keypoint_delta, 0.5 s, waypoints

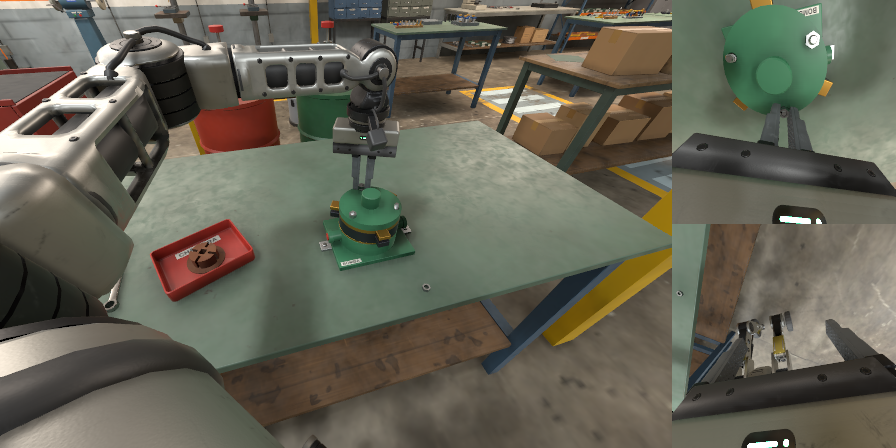R 347 204 47, 0 100 0, 83 0 -56, 110. L 52 308 454, 0 100 1, -99 0 15, 12. Base. Head 34 43. Camera 1271, 0 68 73, 100 0 0

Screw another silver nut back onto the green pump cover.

R500500500 L500501501520500510479500486 B500500500
